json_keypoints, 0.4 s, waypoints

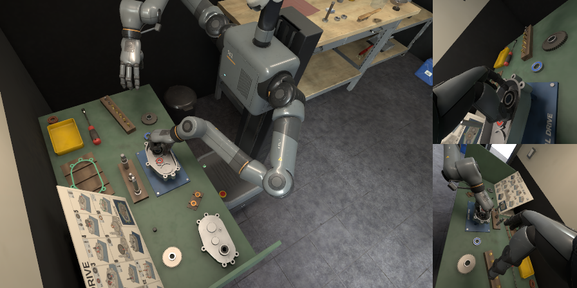R 466 -189 1107, 1 0 -100, 57 82 0, 96, tips 17 -13 122, 29 106 123, 6 107 125, -18 107 121. L 500 28 909, 28 3 -96, -68 71 -18, 28, tips 16 -15 123, 26 -75 125, 6 -45 64, -14 -43 56. Base. Camera 678 600 1807, -37 -44 -82, -85 52 10
{"right": {"points": [465.7, -188.8, 1226.6, 433.2, -236.9, 1106.6, 499.8, -141.9, 1106.6], "thumb": [16.8, -12.7, 121.9], "index": [29.1, 106.0, 123.5], "middle": [5.6, 107.0, 124.6], "ring": [-18.0, 106.8, 121.1]}, "left": {"points": [465.6, 24.2, 1024.0, 483.0, 44.9, 904.6, 516.1, 10.5, 913.3], "thumb": [15.9, -14.9, 123.3], "index": [26.1, -75.0, 125.1], "middle": [5.6, -44.7, 63.7], "ring": [-13.6, -42.9, 55.9]}, "base": [0.0, 0.0, 0.000]}

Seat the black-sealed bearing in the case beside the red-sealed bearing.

{"right": {"points": [466.0, -188.6, 1226.6, 433.4, -236.7, 1106.6, 500.0, -141.8, 1106.5], "index": [29.1, 105.9, 123.5]}, "left": {"points": [465.5, 24.2, 1023.9, 479.3, 48.5, 903.5, 519.7, 6.6, 914.2], "thumb": [16.8, -7.0, 123.4], "index": [27.1, -82.0, 125.1], "middle": [5.6, -44.2, 69.4], "ring": [-13.6, -41.7, 61.1]}, "base": [0.0, 0.0, 0.001]}
